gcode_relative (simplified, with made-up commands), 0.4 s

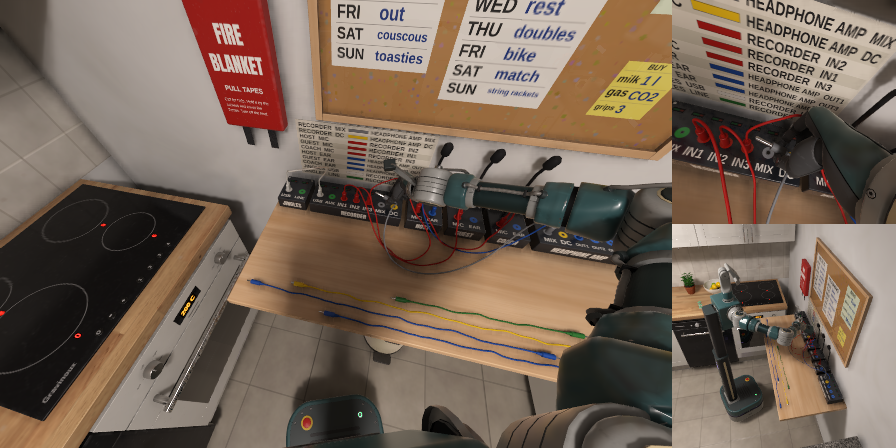R 625 -236 1005, 21 34 -92, 88 -48 3, 3, tips 14 33 124, 16 56 125, 7 44 64, -10 41 57, -22 41 52. Base. Head -7 52. Camera 129 -14 1537, 61 -7 -79, -12 -99 0

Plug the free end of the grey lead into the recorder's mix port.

G91 G1 X-24.1 Y9.1 Z2.4 A-11.5 B6.8 C-2.1 S0.0
M100 (middle) 0.0 0.4 -1.0
M100 (ring) 0.4 1.7 -0.4
M100 (little) -0.3 1.0 -1.0
